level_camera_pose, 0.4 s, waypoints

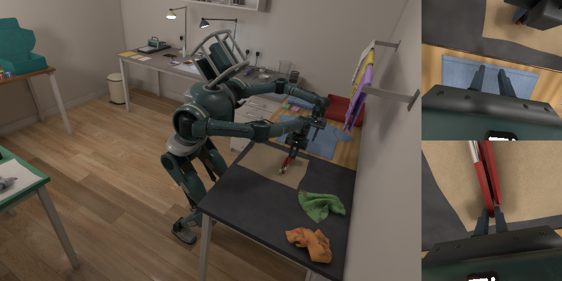R 501 801 1060, 1 100 0, -85 1 52, 15. L 610 737 1152, -11 98 -18, -86 0 52, 30. Base. Camera 1592, 4 57 82, 100 -6 0
R625700515501600500415501552015 L653684538489598482414500552030 B500500500

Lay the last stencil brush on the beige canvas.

R625701515501600500415501552000
